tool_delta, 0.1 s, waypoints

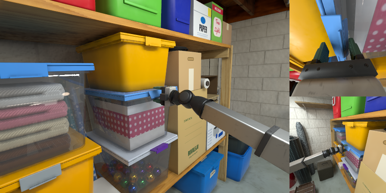R 61 126 838, -72 -6 70, -4 100 4, 58. Camera 749, -1 16 99, 100 4 0

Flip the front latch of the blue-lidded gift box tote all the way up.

R503484476503500500499
